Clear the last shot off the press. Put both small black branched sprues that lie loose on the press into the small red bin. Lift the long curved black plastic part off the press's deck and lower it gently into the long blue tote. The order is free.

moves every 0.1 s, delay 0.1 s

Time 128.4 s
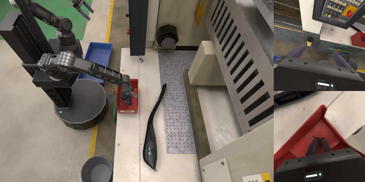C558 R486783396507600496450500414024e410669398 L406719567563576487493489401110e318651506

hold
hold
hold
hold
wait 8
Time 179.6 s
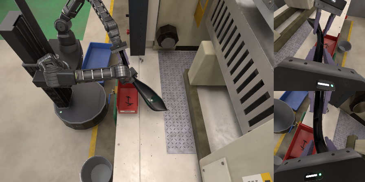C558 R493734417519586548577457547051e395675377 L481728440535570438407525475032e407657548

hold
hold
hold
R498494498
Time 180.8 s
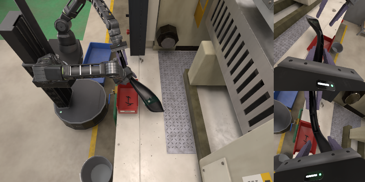C558 R489719402532587538585456530068e382664378 L476725438523572434405501468032e410661549

R499495478497518500500e488495500 L491491497491492514500e498498501
R500496478496518500500e489492503 L493490498492490513500e493492497
R500498479496518500500 L496490500493488512500e490489495
R500498480497518500500 L500490502493487510500e488487494
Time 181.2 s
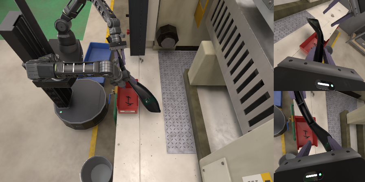C558 R490718391540589524590457508068e377661380 L473722437517569429413476456032e408658548

R499498479497518501500 L502491502493486509500e487487494
R499498478497518501500 L503492503493486509500e487487493
R499498479497517501500 L503493503493485508500e487488492
R498498484497514501500 L504493502493485507500e487489492
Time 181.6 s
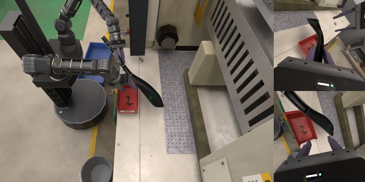C558 R490718382543590508590459485068e376657383 L474719437522565427430459442032e401652545

R498498488497511501500 L504494502493485506500e488490491
R499498493498507501500 L505494502493485506500e489491492
L505496501493485505500e490492491
L506496501492484504500
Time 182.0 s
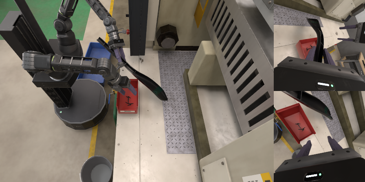C558 R490717377542591500588459474068e376656385 L477717438533561428451446432032e395647541

L507496501492484504500
L508495502492484503500
L508495501493484502500
L509495501493484502500
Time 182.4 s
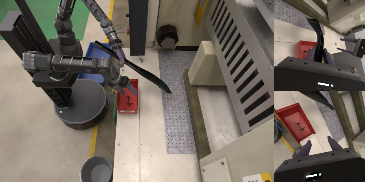C558 R490717377542591500588459474068e376656385 L481716438548556432473436428032e391644537

L510493501492484502500
L512492502492483501500
L513491502493484500500
L515490502494484499500
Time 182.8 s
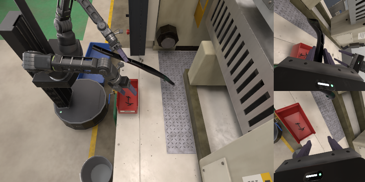C558 R490717377542591500588459474068e376656385 L486714439563551441495428431032e387642530

L518488504494483499500e495499478
L519486504494483499500e496501477
L521486504495483499500e501503480
L525486506495483499500e507506481
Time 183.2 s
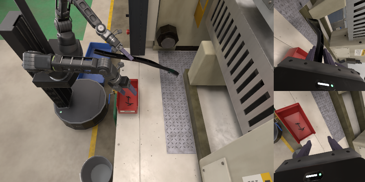C558 R489717377542591500588459474068e376656385 L495711440576548456513422438032e385643519

L529486507494483500500e511508482
L533486507493483499500
L537488509492483499500
L538491510492485499500
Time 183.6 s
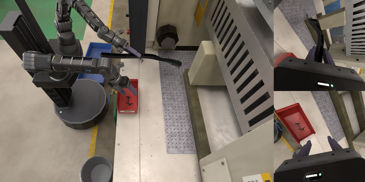C558 R490717377542591500588459474068e376656385 L508707443585547475530418451032e391647512

L536495509493489498500
L526498507495494498500
L511498504497497498500
L501497501
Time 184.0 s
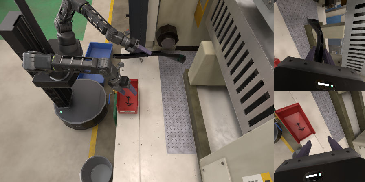C558 R490717377542591500588459474068e376655385 L522706446588545483537415464032e398652508

hold
L499498501501500499500
hold
hold
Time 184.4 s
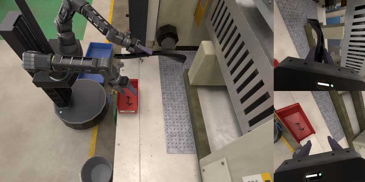C558 R490717377542591500588459474068e376656385 L522706445588545484537414464032e398653507

hold
hold
L499498501501500499500
hold
hold
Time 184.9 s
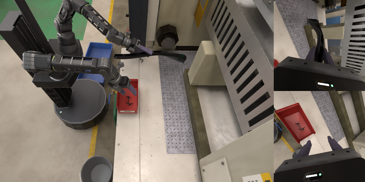C558 R490717377542591500588459474068e376656385 L522706445588545484537414463032e398653507

hold
hold
hold
hold
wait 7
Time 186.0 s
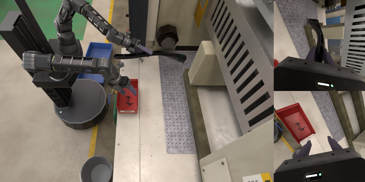C558 R490717377542591500588459474068e376656385 L522706445588545484537414463032e398653507

hold
hold
hold
hold
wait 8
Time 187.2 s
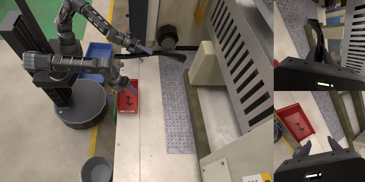C558 R490717377542591500588459474068e376656385 L522706445588545484537414463032e398653507

hold
hold
hold
hold
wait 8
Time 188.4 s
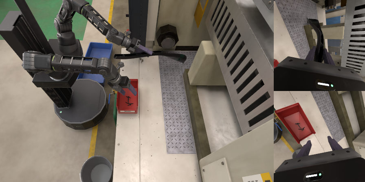C558 R490717377542591500588459474068e376656385 L522706445588545484537414463032e398653507

hold
hold
hold
hold
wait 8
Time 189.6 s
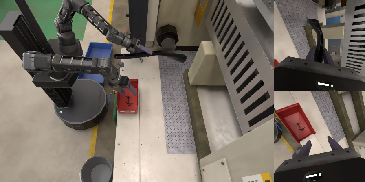C558 R490717377542591500588459474068e376656385 L522706445588545484537414463032e398653507

hold
hold
hold
hold
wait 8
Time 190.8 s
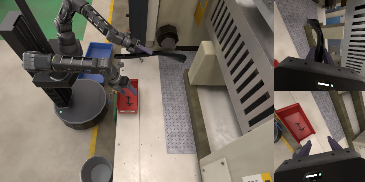C558 R490717377542591500588459474068e376656385 L522706445588545484537414463032e398653507

hold
hold
hold
hold
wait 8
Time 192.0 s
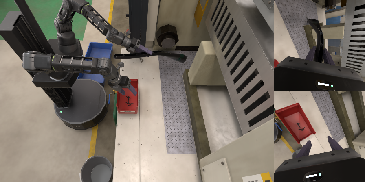C558 R490717377542591500588459474068e376656385 L522706445588545484537414463032e398653507

hold
hold
hold
hold
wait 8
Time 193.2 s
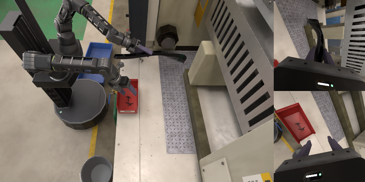C558 R490717377542591500588459474068e376656385 L522706445588545484537414463032e398653507

hold
hold
hold
hold
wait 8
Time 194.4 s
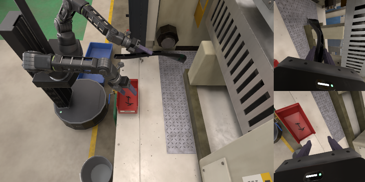C558 R490717377542591500588459474068e376656385 L522706445588545484537414463032e398653507

L508499504498499499500
L519501506495497498500
L528504508493496498500
L532505509492495498500
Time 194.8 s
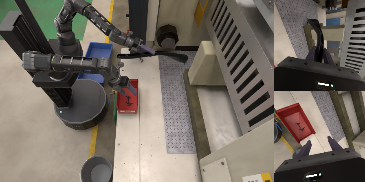C558 R490717377542591500588459474068e376656385 L530707447589543484538412471032e402657506

L532504510492495498500
L530503508492496498500
L526503506493497498500
L524503505494497498500
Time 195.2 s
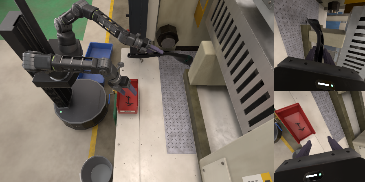C558 R490717377542591500588459474068e376655385 L544710450590541485539409484032e411666505

L523502504494498498500
L522502505494498498500
L520502505495498498500
L516502504496498498500
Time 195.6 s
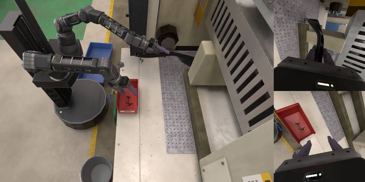C558 R490717377542591500588459474068e376655385 L554712452591539484538408494032e419676505

L509500503
hold
hold
hold
L499498501
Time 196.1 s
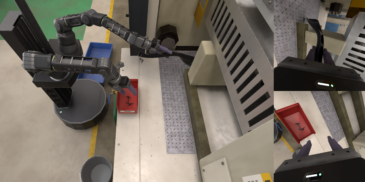C558 R490717377542591500588459474068e376655385 L556713452591538484538407496032e420679504

hold
hold
hold
hold
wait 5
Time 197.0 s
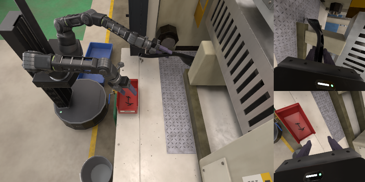C558 R490717377542591500588459474068e376655385 L556713452591538484538407496032e420679504

hold
hold
hold
hold
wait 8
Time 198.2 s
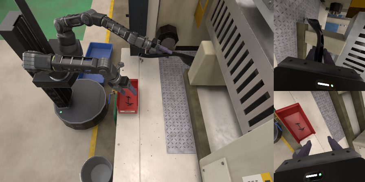C558 R490717377542591500588459474068e376655385 L556713452591538484538407496032e420679504

hold
hold
hold
hold
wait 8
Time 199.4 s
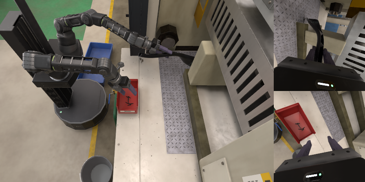C558 R490717377542591500588459474068e376655385 L556713452591538484538407496032e420679504

hold
hold
hold
hold
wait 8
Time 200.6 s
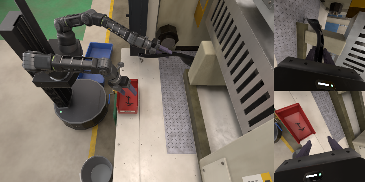C558 R490717377542591500588459474068e376655385 L556713452591538484538407496032e420679504

hold
hold
hold
hold
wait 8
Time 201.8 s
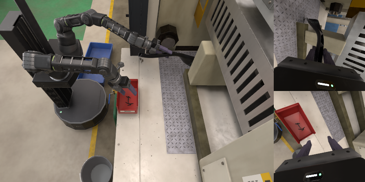C558 R490717377542591500588459474068e376655385 L556713452591538484538408496032e420679504

hold
hold
hold
hold
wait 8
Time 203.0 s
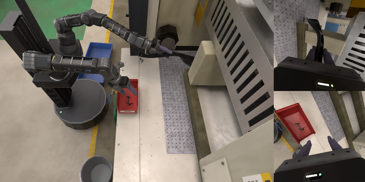C558 R490717377542591500588459474068e376655385 L556713452591538484538407496032e420679504

hold
hold
hold
hold
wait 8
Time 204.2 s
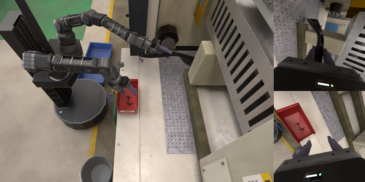C558 R490717377542591500588459474068e376655385 L556713452591538484538407496032e420679504

hold
hold
hold
hold
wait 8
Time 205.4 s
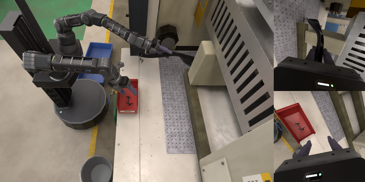C558 R490717377542591500588459474068e376655385 L556713452591538484538407496032e420679504

hold
hold
hold
hold
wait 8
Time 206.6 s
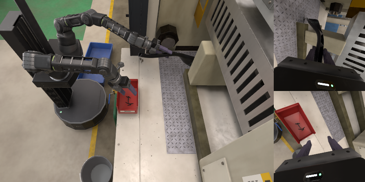C558 R490717377542591500588459474068e376655385 L556713452591538484538407496032e420679504

hold
hold
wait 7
L501503499499501501500
L503507499499501502500
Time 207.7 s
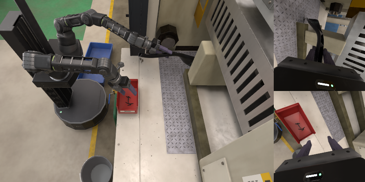C558 R490717377542591500588459474068e376655385 L556713452591538484538408496032e421680505

L503508500
L500505500
L495503500
L491501501
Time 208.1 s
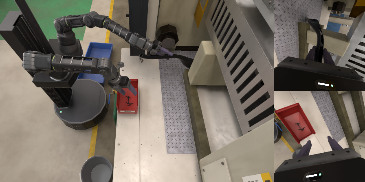C558 R490717377542591500588459474068e376655385 L557717451590540483540408496032e422682505

L487499502501499500500
L485498503502499500500
L484498503502499500500e489484496
L484498503502499500500e489485495
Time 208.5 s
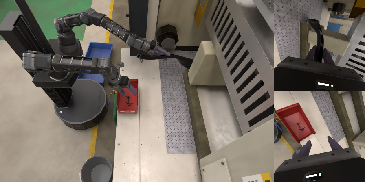C558 R490717377542591500588460474068e376655385 L552717452590541485540409495032e417674504

L483498502502499501500e489486497
L482498502503500501500e489486499
L481498502504501501500e489486500
L480498501504502501500e489486501
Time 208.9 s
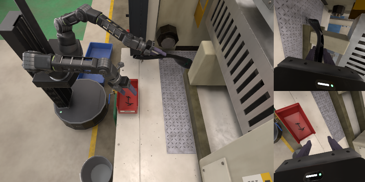C558 R490717377542591500588460474068e376655385 L546717452590542486542409492032e413669503

L480498500504502502500e490488501
L480498500504501502500e491489502
L480498499504502501500e491489502
L481498500504502501500e491489502
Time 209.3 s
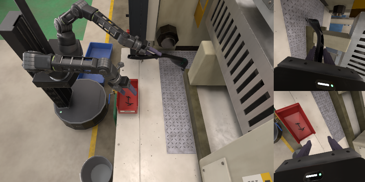C558 R490717377542591500588460474068e376656385 L536717452588546487544412485032e407661505

L482498500504501502500e491491502
L484497500503501501500e493493502
L495495499502502500500e499498502
L505491498502503499500e505504501
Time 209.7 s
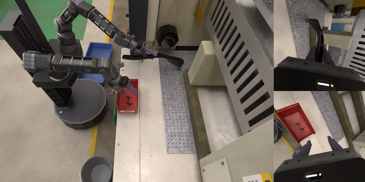C558 R490717377542591500588460474068e376656385 L530717452586549488546414480032e404658506

L506487498503502498500e506504502
L502484498503502498500e503501502
L500487498e501500501
L499495501500501499500e501501500
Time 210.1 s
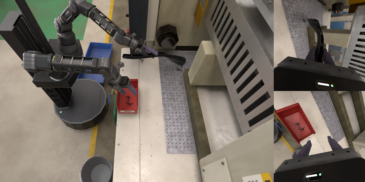C558 R490717377542591500588459474068e376655385 L532712450586549487545414475032e406659507

Le500501499
L499498501
hold
hold
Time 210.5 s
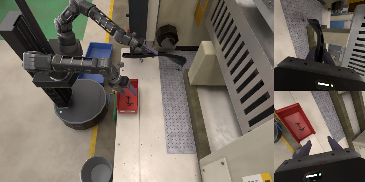C558 R490717377542591500588459474068e376656385 L532711450586549486545414475032e406659508

L499497501
hold
hold
hold
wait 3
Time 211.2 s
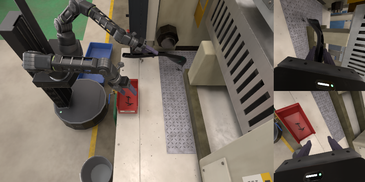C558 R490717377542591500588459474068e376656385 L532711450586549486545414475032e406659508

hold
hold
hold
hold
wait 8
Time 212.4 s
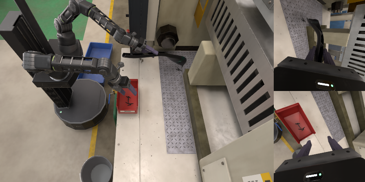C558 R490717377542591500588459474068e376656385 L532711450586549486545414475032e406659508

hold
hold
hold
hold
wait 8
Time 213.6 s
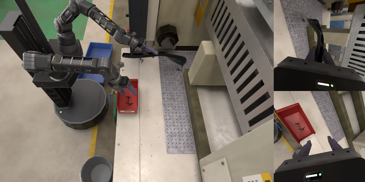C558 R490717377542591500588459474068e376656385 L532711450586549486545414475032e406659508

hold
hold
hold
hold
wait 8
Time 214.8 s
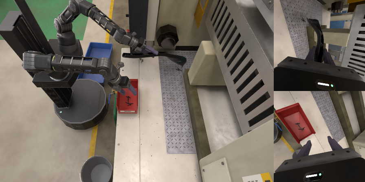C558 R490717377542591500588459474068e376656385 L532711450586549486545414475032e406659508

hold
hold
hold
hold
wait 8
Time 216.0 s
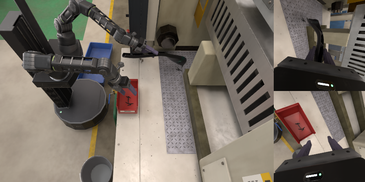C558 R490717377542591500588459474068e376656385 L532711450586549486545414475032e406659508

hold
hold
hold
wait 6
L498500501504502500500
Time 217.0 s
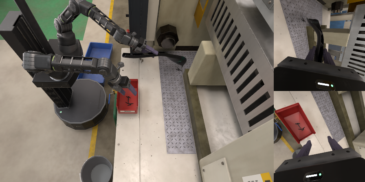C558 R490717377542591500588459474068e376656385 L532711450586549486545414475032e406659508

L496501502507505500500
L494503502510508501500
L493505503513510502500
L493506504514511503500
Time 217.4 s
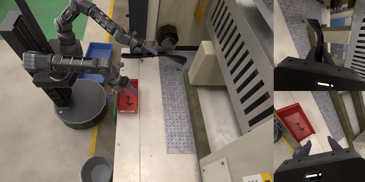C558 R490717377542591500588459474068e376656385 L530713450584552484543419461032e407658511

L493506504514512504500
L493506505514512504500
L493506506514512504500
L493506506514512504500
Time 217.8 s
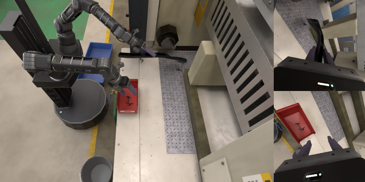C558 R490717377542591500588459474068e376656385 L528716452577561482539432437032e410660517

L493505507514512504500
L493506508514512504500
L493505508514512504500
L492506509514512505500
